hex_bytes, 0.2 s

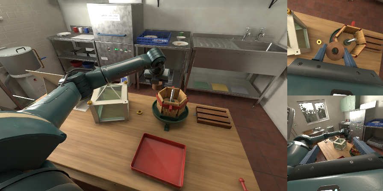R 312 38 57, -70 7 72, 71 -5 70, 110. L 75 356 557, 13 87 48, 96 0 -27, 51. Base. Head 30 38. Camera 649, 0 61 79, 100 0 0

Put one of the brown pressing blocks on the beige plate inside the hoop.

80080080080080080000091B9DA8F87928158BA9E4800800800800800
